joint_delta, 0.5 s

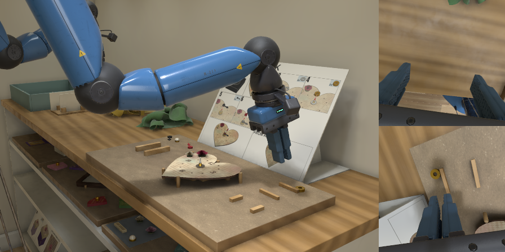R joints 41 15 91 1 -91 -105, 464 -538 98, 21 -15 -97, -88 41 -25, 9. L joints 1 29 88 3 -113 160, 601 213 192, 7 -5 -100, -35 -94 3, 94. Torso joints 780. Base. Camera -329 -886 384, 77 58 -25, 60 -80 -1

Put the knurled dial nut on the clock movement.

R510575403495455856526 L500500499500500500500 B500500500
